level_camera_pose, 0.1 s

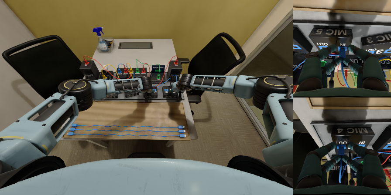R 211 611 463, 1 90 44, -100 1 1, 26, tips 19 -21 131, 19 21 131, -19 7 128, -19 -11 130. L 0 611 463, 2 87 50, -100 3 -1, 26, tips 19 21 131, 19 -21 131, -19 -8 129, -19 9 129. Base. Head 0 57. Camera 689, 0 84 54, 100 0 0
R553653366501590544400501501026t500500500i500500500m500500500r500500500 L500653366502587550400503499026t500500500i500500500m500500500r500500500 B500500500 E500500

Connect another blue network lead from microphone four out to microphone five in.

R553657366501590543400501501026m500479487r500518491 L500658366502588548400503499026t500499500m500514493r500485493
